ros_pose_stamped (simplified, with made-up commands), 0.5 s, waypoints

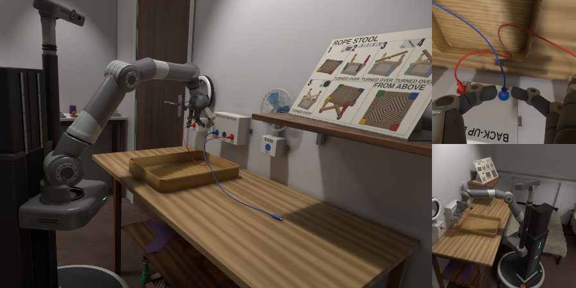R 537 497 200, 35 13 -93, -60 79 -12, 23, tips 0 -24 158, 30 122 159, 0 22 160, -30 125 157. Base. Camera 569 -978 439, 2 98 -22, 100 0 8
pose: {position: {x: 0.5369, y: 0.4969, z: 0.1999}, orientation: {x: -0.325, y: 0.926, z: 0.005, w: 0.192}}
gripper: {position: 0.0227}
thumb: {thumb_x: 0.0000, thumb_y: -0.0238, thumb_z: 0.1578}
index: {index_x: 0.0303, index_y: 0.1224, index_z: 0.1591}
middle: {middle_x: 0.0000, middle_y: 0.0223, middle_z: 0.1605}
ring: {ring_x: -0.0303, ring_y: 0.1248, ring_z: 0.1568}
base: {forward: 0.0000, left: 0.0000, turn_left: 0.000}

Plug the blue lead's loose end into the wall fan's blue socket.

pose: {position: {x: 0.5485, y: 0.3033, z: 0.1872}, orientation: {x: -0.135, y: 0.967, z: 0.043, w: 0.214}}
gripper: {position: 0.0220}
thumb: {thumb_x: 0.0000, thumb_y: -0.0241, thumb_z: 0.1578}
index: {index_x: 0.0303, index_y: 0.1257, index_z: 0.1559}
middle: {middle_x: 0.0000, middle_y: 0.0226, middle_z: 0.1602}
ring: {ring_x: -0.0303, ring_y: 0.1250, ring_z: 0.1572}
base: {forward: 0.0003, left: 0.0000, turn_left: 0.000}
